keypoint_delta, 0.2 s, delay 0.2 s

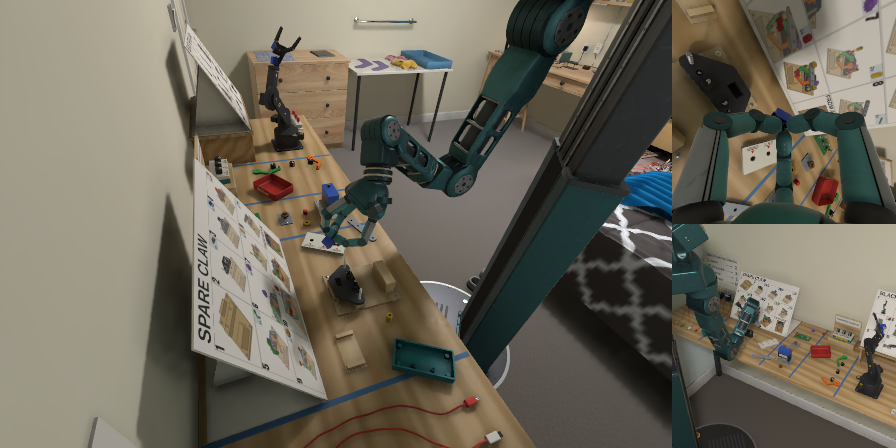R 10 449 491, -61 74 -26, -69 -35 63, 8, tips 0 -12 136, 11 6 136, -11 6 136. Base. Camera 565, 3 64 77, 100 -5 0

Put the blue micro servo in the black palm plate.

R472483451572540530590558528t500505496i493496494m507496494 B500500500
